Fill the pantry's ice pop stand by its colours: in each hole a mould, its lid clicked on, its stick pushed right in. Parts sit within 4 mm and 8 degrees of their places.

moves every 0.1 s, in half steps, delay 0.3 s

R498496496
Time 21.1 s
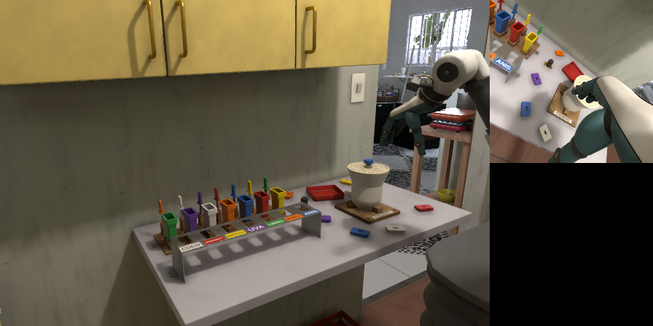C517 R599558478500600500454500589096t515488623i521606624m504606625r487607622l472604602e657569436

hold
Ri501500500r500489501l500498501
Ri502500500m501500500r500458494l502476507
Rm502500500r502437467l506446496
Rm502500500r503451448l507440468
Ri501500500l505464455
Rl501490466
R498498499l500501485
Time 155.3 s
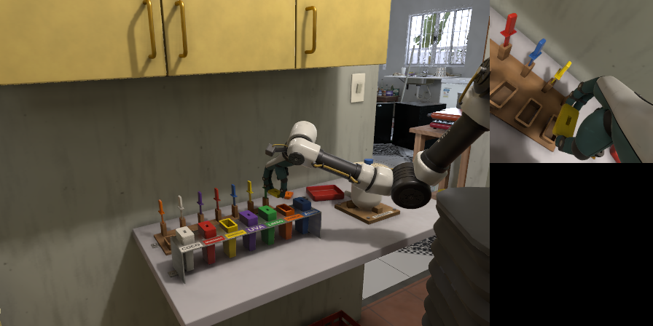C517 R510603514500600502442498581047t515516624i523578625m506578625r490543556l478541551e598584470

B507506516
hold
hold
hold
hold
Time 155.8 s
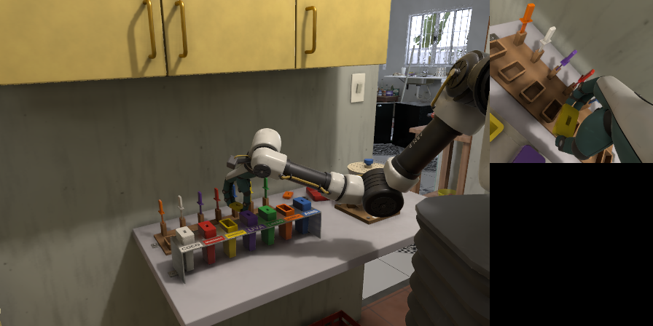C517 R491603497499600502434498575047t515516624i523578625m506578625r490543556l478541551e583583462

hold
hold
hold
hold
hold
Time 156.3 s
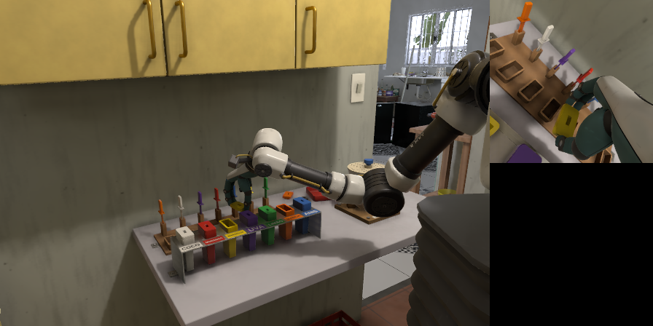C517 R491603497499600502434498575047t515516624i523578625m506578625r490543556l478541551e582584462

hold
hold
R492484491500502500500
R482472485500504500500
R466454469500510500500
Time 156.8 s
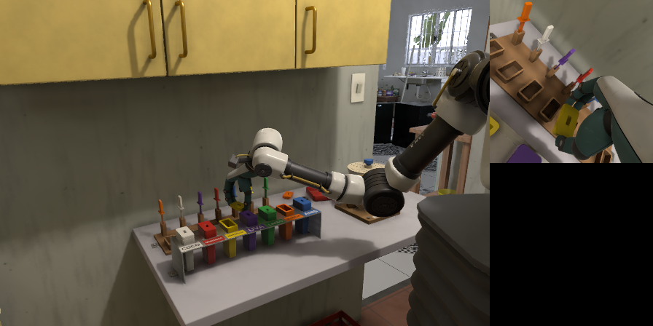C517 R491603497499600502434498575047t515516624i523578625m506578625r490543556l478541551e582583462

R459446452500514500500
R462452424502518501500
R475470406502518501500
R492496397500520500500
R507512404500518500500
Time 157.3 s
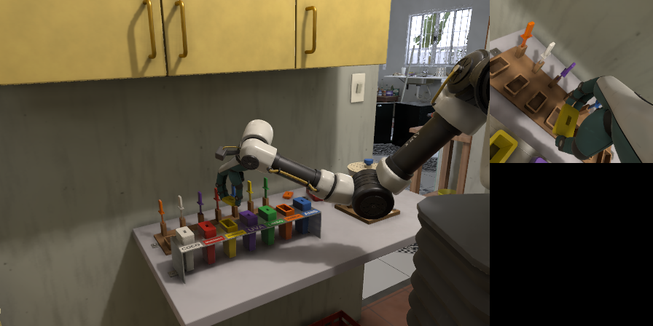C517 R483594486499600502442498581047t515516624i523578625m506578625r490543556l478541551e570581451

R515520423500514500500
R514518443500508500500
R507508470500504500500
R504502485
hold
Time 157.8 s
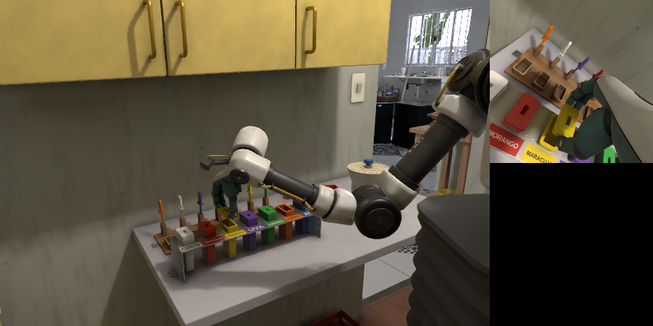C517 R484597469499600502451498587047t515516624i523577625m506578625r490543556l478541551e568583432

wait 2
R503498500
R502500501501502498500
R502506501
R503512500
R504516498
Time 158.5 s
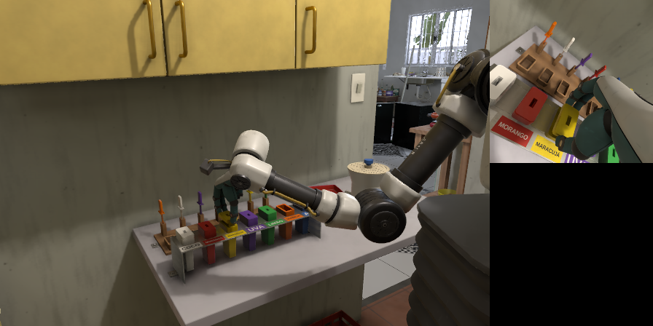C517 R484598467499600502452498588047t515516624i523577625m506578625r490543556l478541551e568584430

R503516497
R501510498
hold
hold
R501520498
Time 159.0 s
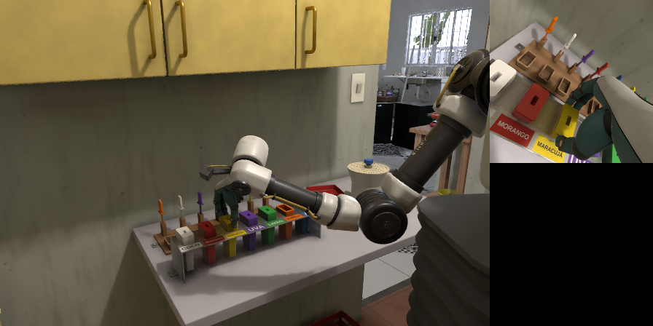C517 R484601468500600502453498588047t515516624i523577625m506578625r490543556l478541551e569584430

R501536498
R503546497
R503554497
R503554497
hold
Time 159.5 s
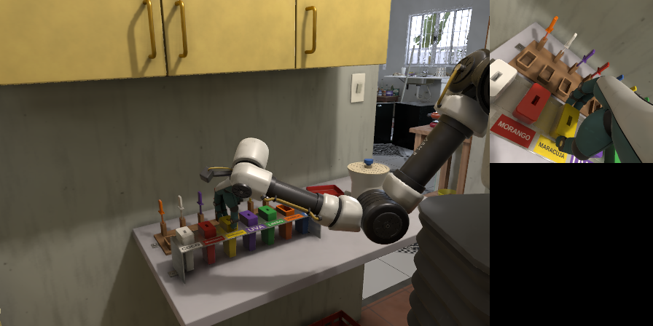C517 R484602468498600503453497588047t514516624i523577625m506577625r490543556l478541551e570585431

hold
R503532497t503529493i499486498m500487497
R503514497t501510499i500496500m500496500
R503502497t500499500i500501500m500501500
R503488497t500497500i500503500m500503500
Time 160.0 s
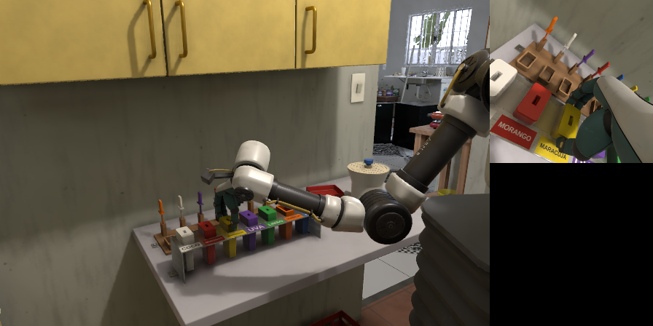C517 R484602468498600503453496588047t514515624i523576625m506577624r490543556l478541551e570585431

R505472497t500496500i500505500m500505500
R509454505t501487500i500514500m500514501r500498503l500499501
R523440532502506501500t501490500i500510500m500510501r500499503l501498505
R537438565500512500500t501495500i500506500r500498506l500499504
R548446592500518500500r500499504l500499503
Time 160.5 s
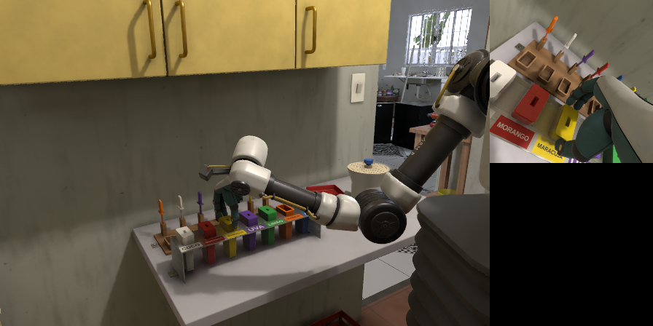C517 R485599468500600502453498588062t514508624i523584625m506585625r490543557l478541551e568584431

R553458605500522500500l500500502
R558472609500524500500t500501500r500500502
R558482609500524500500r500500502l501500502
R559490610500526500500r500500502
R560494613500528500500r500500502l500500502
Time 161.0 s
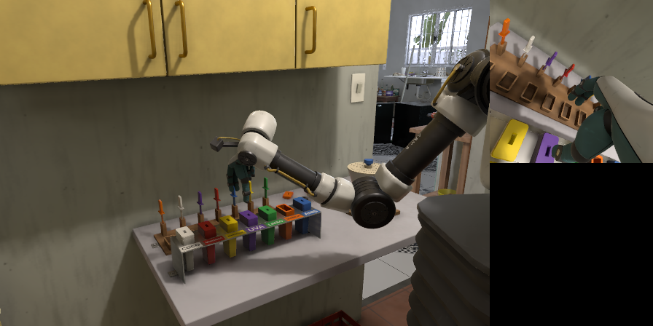C517 R495588489500600502466498594073t515503624i523590625m506590625r490541563l478540557e571582450

R560496613500528500500r500500502l500500502
R559498610501528498500
R559502610503528500500
R558512609502528501500
R555524606500528500500
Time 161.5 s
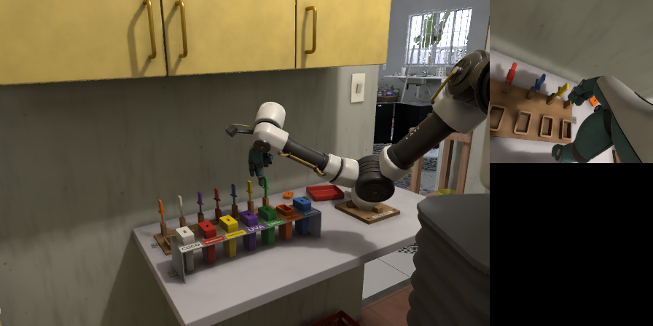C517 R509587516501600502487498599072t515503624i523590625m506590625r490541566l478539560e583575475

R554538603500528500500
R551552598500528500500
R549564594502528501500
R546570588502526501500
R546574585502524501500
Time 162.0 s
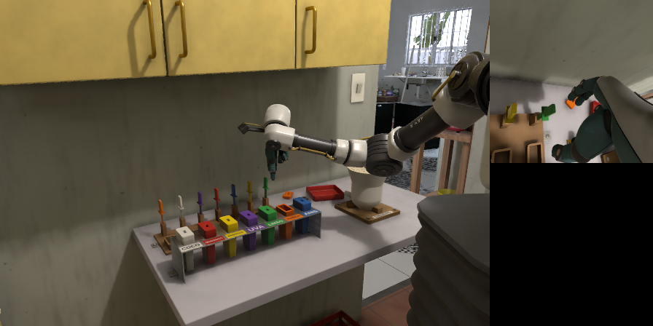C517 R522595541501600501510499599072t515503624i523590625m506590625r490541566l478539560e594566491

R544572584502524501500
R542570580502522501500
R534558565503516500500
R525542545501510498500
R512520520
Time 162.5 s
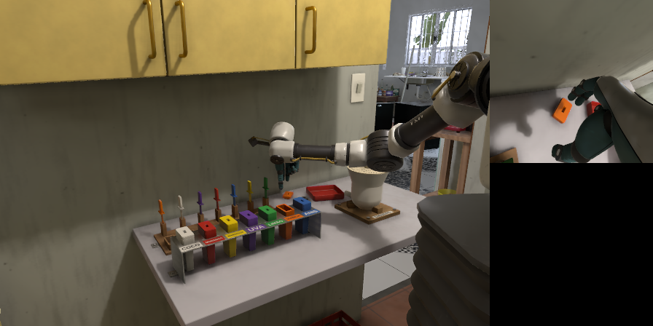C517 R532612563500600501531499595072t515503624i523590625m506590625r490541566l478539560e592565491

R506506505
R501498496502500501500
hold
hold
R504508498t500507500i500494500m500495500
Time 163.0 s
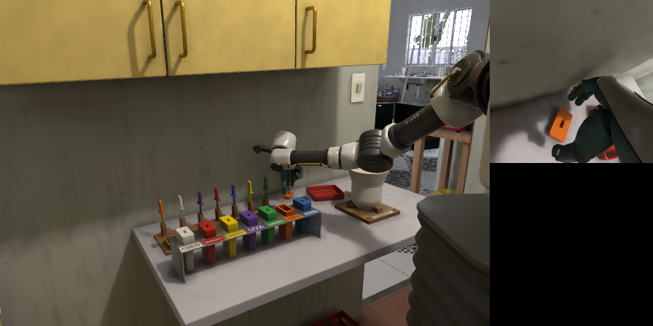C517 R536619569501600501535498594072t515503624i523590625m506590625r490541566l478539560e587564489

R504518498502500501500
R504526498t500506500i500494500m500495500
R501524498t500506500i500494500m500495500
R503516497i500495500m500495500
R503506497t500505500i500495500m500495500
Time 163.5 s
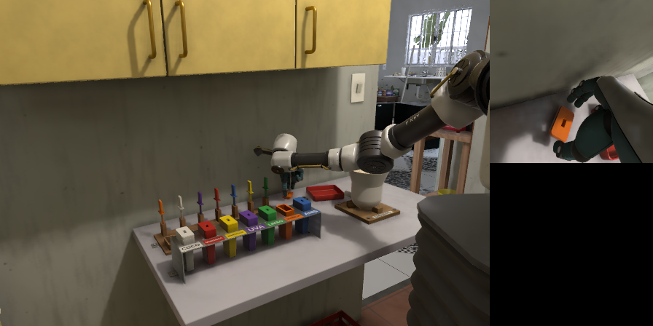C517 R536622569500600502535498594060t515510624i523584625m506585625r490541566l478539560e587565488

Rt500504500i500495500m500495500
Rt500499500i500500501m500495500
Rt500506500i500498500m500498500
R501494496t501521497i499491499m500492498r500500498l501500498
R502482491t503535492i499484497m500486496r500500497
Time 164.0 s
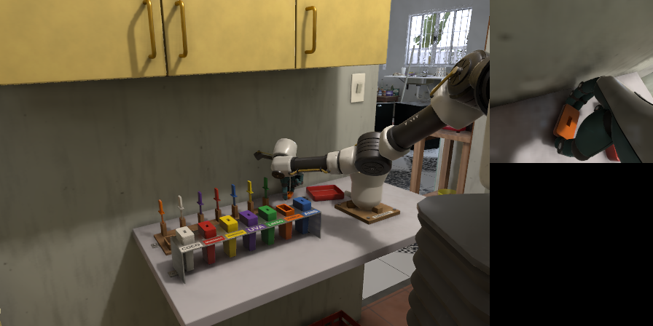C517 R536625569500600502535498594051t515513624i524579625m506579625r490541566l478539560e585565487

R500466484t503537490i499482497m500483495r500500497l501500497
R498450465500496500500t503537489i498480496m499481494r500500497
R495440444500490500500r500500497l500500498
R492434423500482500500i498480496r500500497l500500498
R490430413500474500500r500500497l500500498
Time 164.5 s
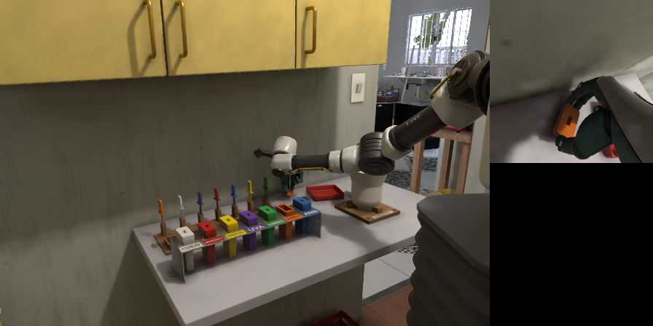C517 R535620567500600502535498594047t515516624i524578625m507578625r490541562l479539557e590566489

R488430406500470500500
R487430403498466499500r500501497l500501498
R486432399498466499500
R484436398498464499500
R484446395498464499500r499501499l500501498
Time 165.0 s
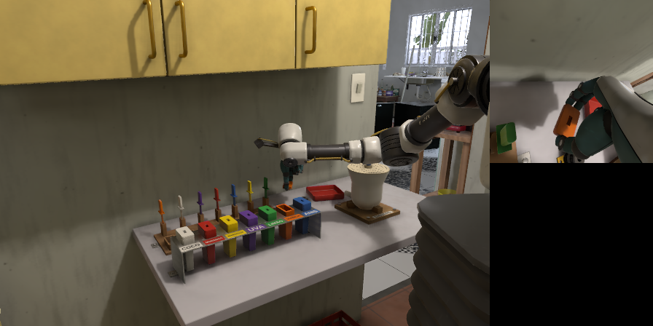C517 R533605547499600503515497599047t515517624i523578625m506578625r490541558l479540554e608561497

R484456392498462499500
R485468388497462500500
R483478384497462500500
R481488382498464499500
R480494384498466499500
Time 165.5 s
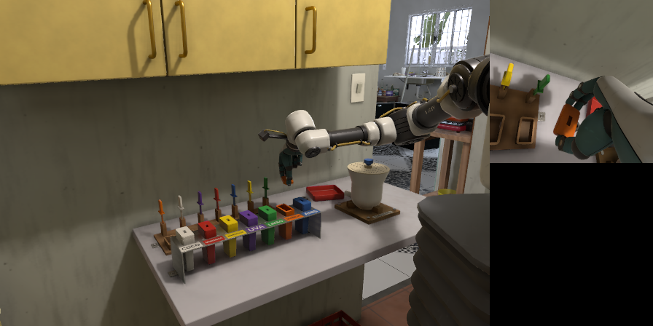C517 R529594523499600503485497599047t515517624i523578625m506578625r490542557l478541551e615549504

R480502387500470500500
R481510392500472500500
R485520415500478500500
R491526443500484500500
R496522473500490500500
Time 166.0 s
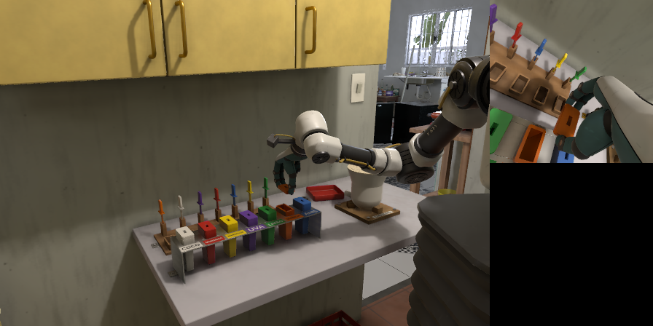C517 R525593496499600502460498591047t515517624i523578625m506578625r490542557l478541551e609579480

R499512489
hold
hold
hold
hold
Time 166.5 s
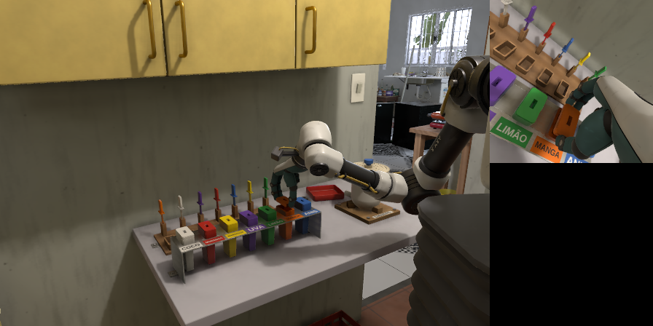C517 R524597489499600502452498588047t515517624i523578625m506578625r490542557l478541551e608587469

hold
hold
R498498499
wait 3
R500498497501500496500
R501502496500500494500
R501508496500500494500
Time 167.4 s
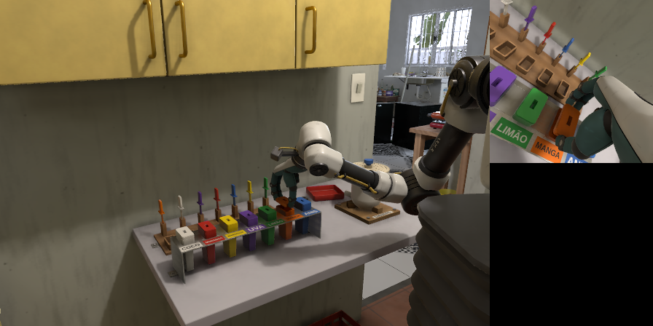C517 R524597489499600502452498588047t515517624i523578625m506578625r490542557l478541551e608587469

R500514497
R498516499
R501516498
R501510498
hold
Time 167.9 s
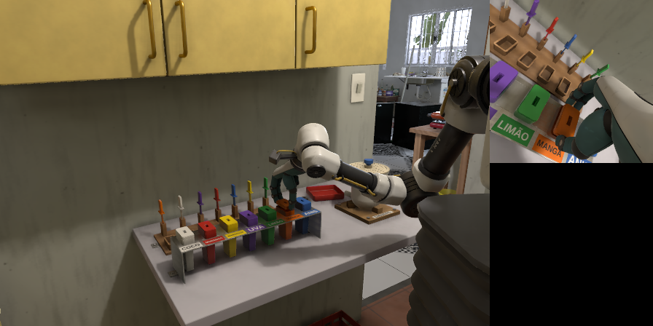C517 R524600489502600501452500588047t515517624i523578625m506578625r490542557l478541551e607588467

hold
R501518498t502537488r500501499l500501500
R501534498
R503544497
R503550497
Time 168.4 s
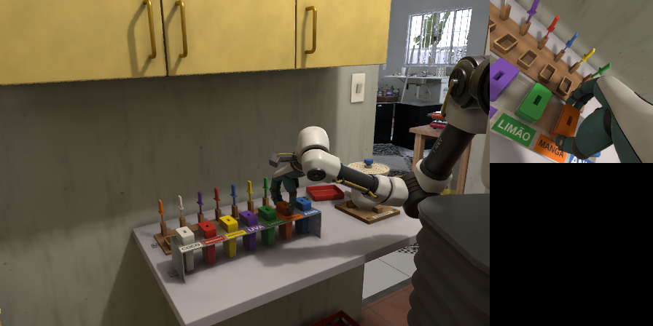C517 R524601489501600502452499588047t515516624i523578625m506578625r490542556l478542551e608588467

R501550498498500496500
hold
hold
R504544498
hold
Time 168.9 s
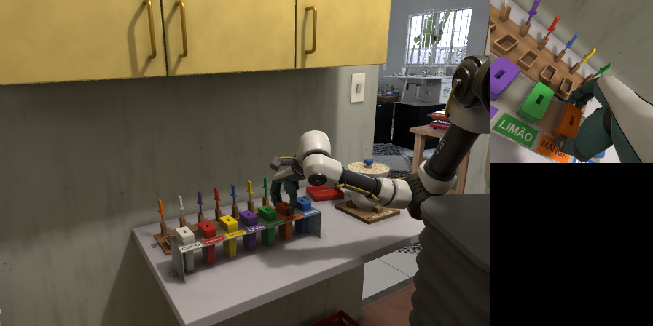C517 R524603489499600504452496588046t514516624i523577625m506577623r490543556l478542551e609589465

R504534498t502520497i500491499m500491499
R504516498t501500500i500500501m500499500
R503502497t500498500i500502500m500502500
R503488497t500496500i500504500m500503501
R503472497t500490500i500510500m500510501r500499502l500499501
R502460494t500487500i500512500m500514501r501497503l501498505
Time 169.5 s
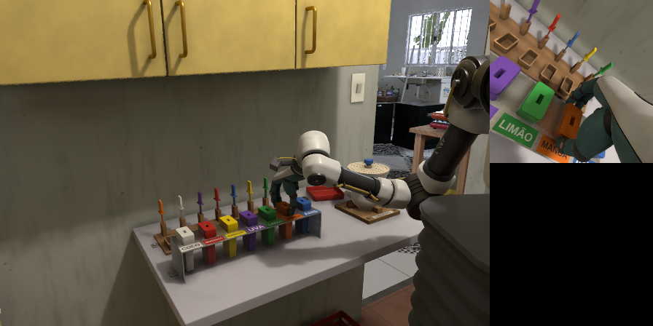C517 R524604489502600502452499588051t514513624i523579625m506579623r490543556l478542551e609589466

R502458494t501492501i500508500m500509501r500499505l500499503
R501456496r500499503l501499505
R498466499t501501500m501500500r500500502l500500503
R498480499r500500502
Rt500501500r500500502l500500502
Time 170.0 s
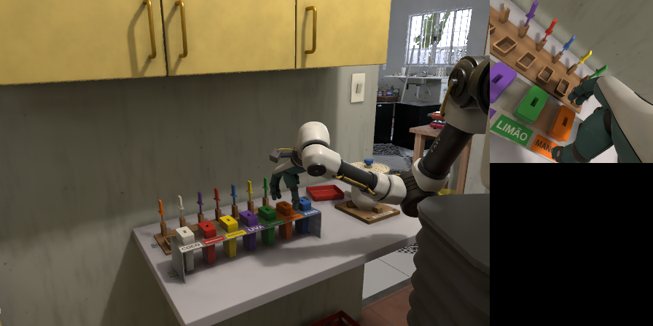C517 R524596489502600502452499588075t515501624i523591625m506591625r490541561l478540555e606587468

R500496497r500500502
Rr500500502
Rr500500502
Rt500498500i499503500m499494499l501499501
Rt500494500i497508500m498475491r500499501
Rt500489499i494511499m499461473r500499501
Rt500488499i493510499m500463461r500500501
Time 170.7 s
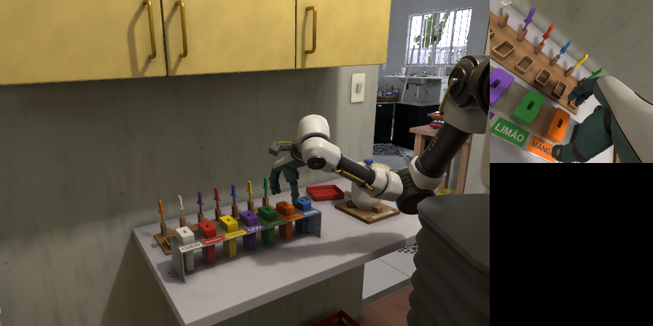C517 R524594489502600502452499588074t515502624i523591625m507591625r490541564l478540559e605586469

Ri496507499m499480463
Rm500493481
Ri498501500m501499492
Rm501499496
R498496499500498500500t500510501i499494501
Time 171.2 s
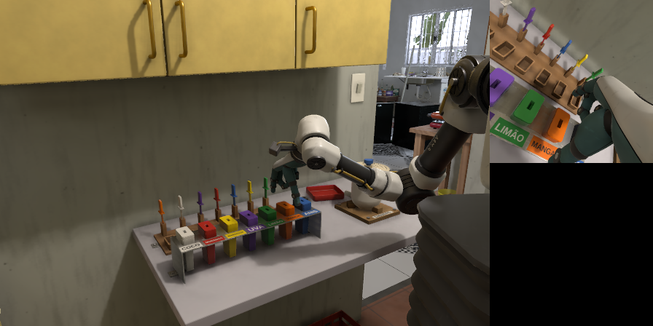C517 R524594489502600502452499588072t515488623i517606624m505544580r490540566l479539560e605586469

R486496504503490500500t500516501i499483501
R471494512506480500500t500514501i500484501
R460494519507470498500t500512500i500487500
R458492525508462499500t500513500i500487500
R461492528510460498500t500513500i500487500
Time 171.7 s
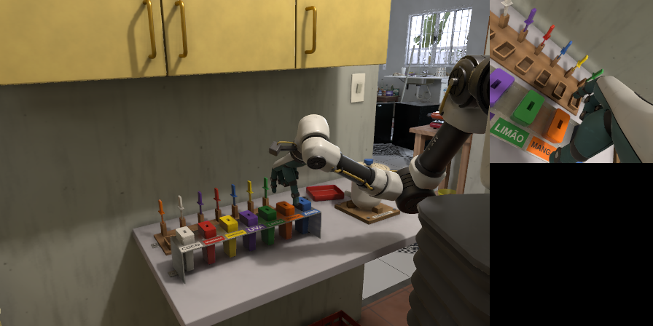C517 R523594490502600503449498586052t515501624i515593625m506543575r490540566l479539560e604585471

R464494527510460498500t500511500i500488500
R467494527510462498500t500509500i500490500
R470494530508460499500t500508500i500495500
R474494531508460499500t500502500i500497500
R476494532508460499500t500503500
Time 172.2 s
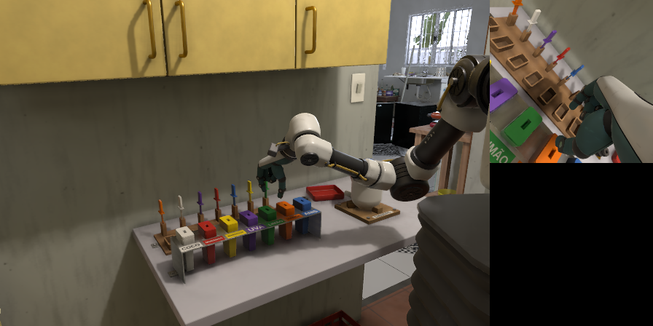C517 R513593497502599511423494564023t515520625i515572625m506543575r490540566l479539560e604578481

R479494532510462501500t501505499i501494499m500500499
R480494533510462501500t500501500i500499500m500501500
R485496534508462499500t501506499i501494499m500500499r500500499l500500499
R485498537510460498500t500499500i500502500m500500501r499500500l501500500
R486498538510460498500r500500501l500500501
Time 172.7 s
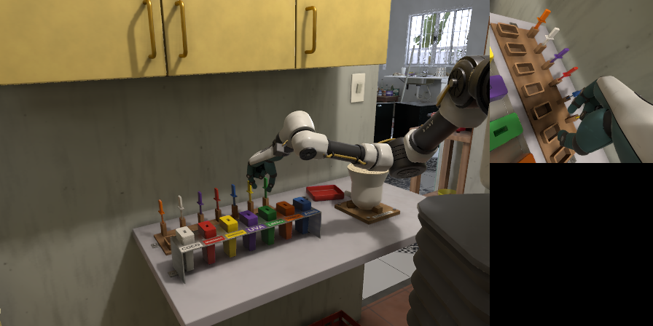C517 R507592505498598518408491539014t515526624i516566625m506543574r490540566l479539560e609566494

R488496539508460499500i499503501r500500501
R491496539508460499500
R491496539508462499500
R489498541510462498500l500500499
R490496543510462498500
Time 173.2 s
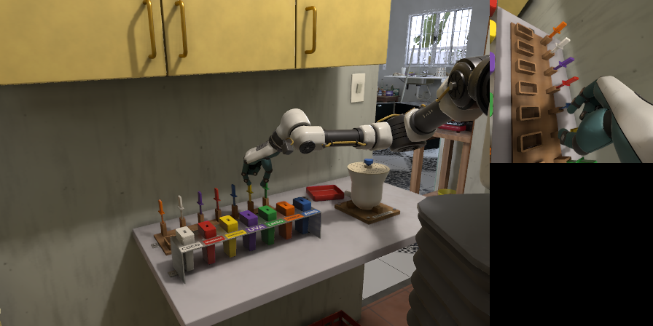C517 R504592515493597524401492506015t515526624i515568625m507543575r490540566l479539560e612549504

R490496546510460498500
R490496546508462499500
R490496546508464499500
R492498540508468499500
R495498525506478500500
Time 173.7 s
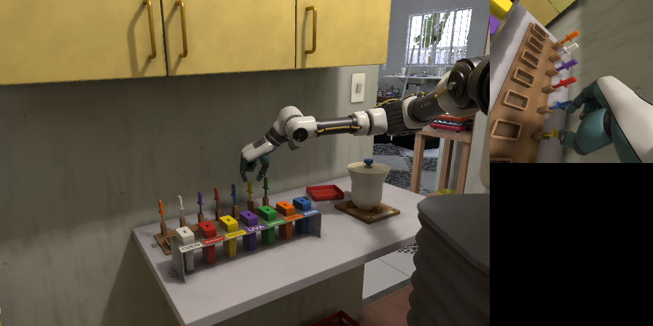C517 R501592526487595528404494474016t515525624i515568626m507543575r490540566l478539559e609544506

hold
hold
hold
hold
hold
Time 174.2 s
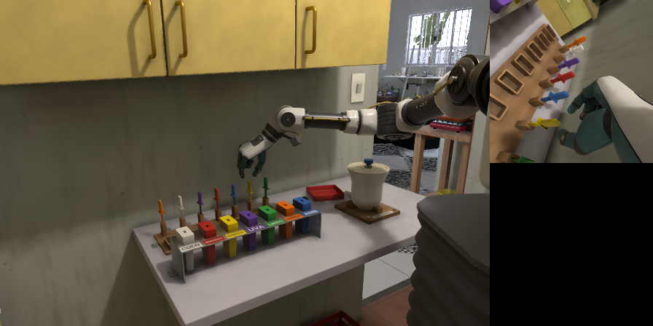C517 R499592533482594529410496456016t515525624i515568626m507543575r490540566l478539559e604547504

R503496497
hold
hold
hold
R503514500499496502500t500504500i500494500
R504534501499492504500
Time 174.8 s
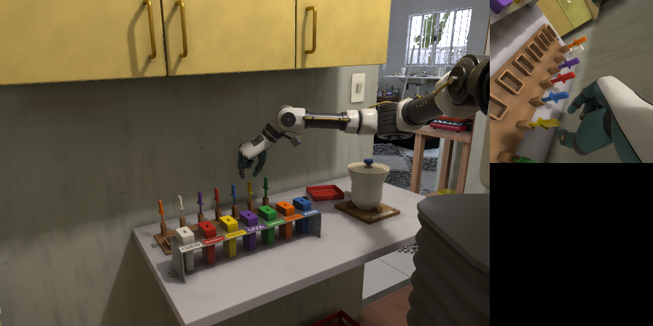C517 R500592533482594529410496457016t515525624i515568626m507543575r490540566l478539559e605546505

R503546500t500504500i501494499
R501540498t500503501i501494500
R500526497t500503500
R503512497t500504500i500495500
R503502497t500505500i501494500
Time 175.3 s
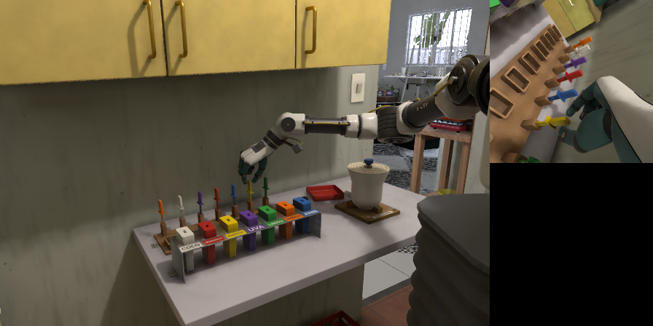C517 R500600533479594528412494453007t515530624i516561625m507543575r490540566l478539559e604550503

Rt500505500i501494500
Rt500505500i501494500
Rt500503499m500500499
Rt500508497i501491496m500500498r500500498l501500499
R501492498t501514495i502488495m500500497r500500497l501500497
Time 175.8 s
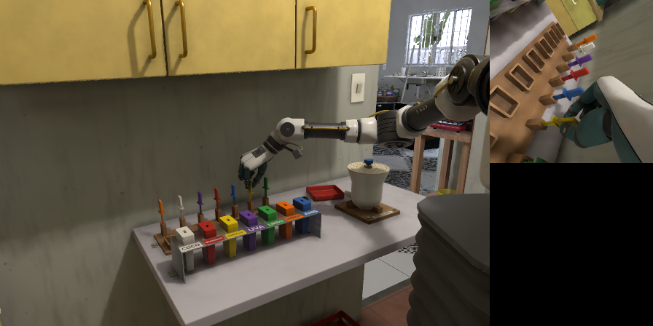C517 R500602533479594528412494453000t515535625i517555626m507543575r490540566l478539559e604552502

R501478498t502517494i502488494m500500497r500500497
R501456498i502489495m500500497r500500497l501500497
R501428496m500500497r500500497
R501406493t502515495m500500497r500500497l501501498
R498402472t502514495i502486494m500500497r500500497l500500498
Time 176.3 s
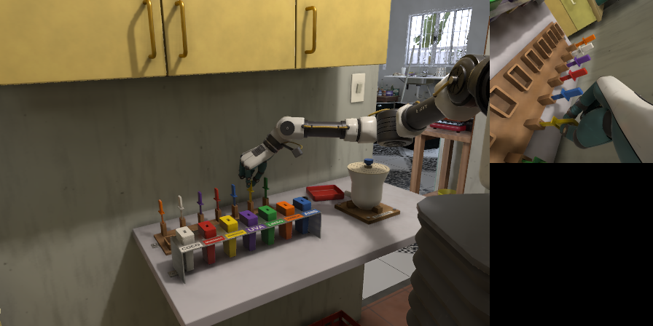C517 R500599533479594528412494454000t515535624i517553626m507543571r490540563l479539556e604549503

R491414445
R484440413m500500497r500501497l500500498
R478460393
R474474382m500500497
R473478380m500501498r499501499l500501499
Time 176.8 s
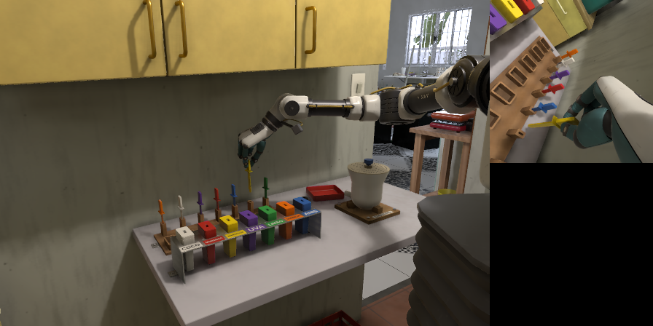C517 R498580525479594528412494454000t515536624i517553626m507543566r490540559l479539553e607536508

R474478382499502502500
R474480382
R475484380m500501499r500501499l500501499
R474490379
R474496382500502500500
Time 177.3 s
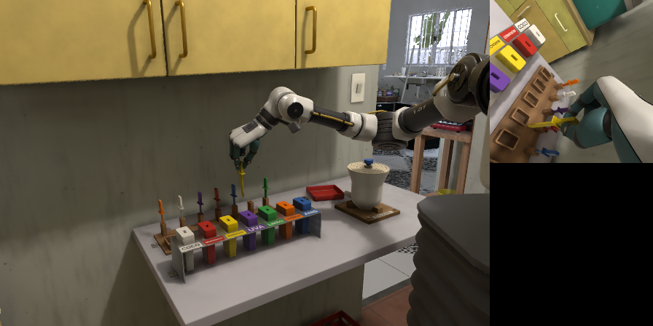C517 R492574497479594528411493454000t515536624i517553626m507544563r490541557l478541552e597558497

R476500389
R481502408
R487502432
R494502464
hold
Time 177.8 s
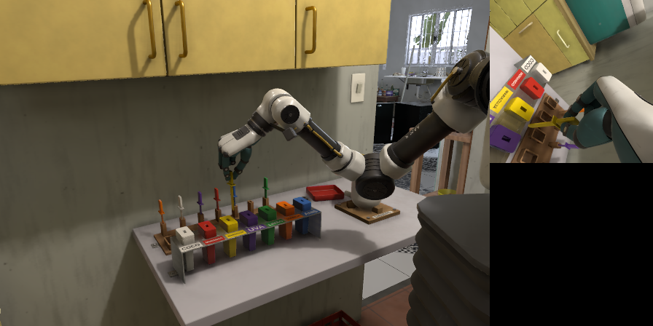C517 R486574471479594528411493455000t515536624i517553626m507545563r490542556l478542551e578579467

hold
hold
R503496497
R503498497500500503500
R503498497502500507500
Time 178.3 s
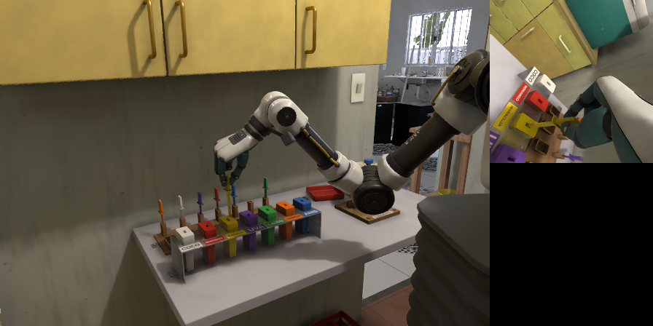C517 R485575467479594528411493455000t515536624i517553626m507545563r490542556l478542551e575581460

R504504498501498508500
R504510498
R501518498
R500528497
R500528497t503513496r500501500
